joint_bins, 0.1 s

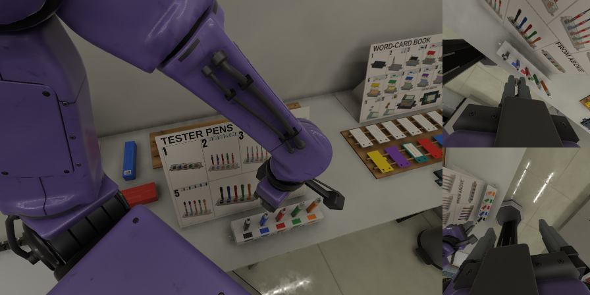R joints 170 39 42 112 -1 -108 80, 379 -187 417, 0 0 -100, 0 -100 0, 94. L joints 166 2 39 131 -4 -47 143, 322 60 209, 0 0 -100, 99 -15 0, 11. Torso joints 764. Base. Head 36 54. Camera 109 43 671, 48 35 -81, 59 -81 0

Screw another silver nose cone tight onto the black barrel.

128 128 128 128 128 128 128 255 131 130 128 132 128 129 128 0 128 128 128 128 128 128
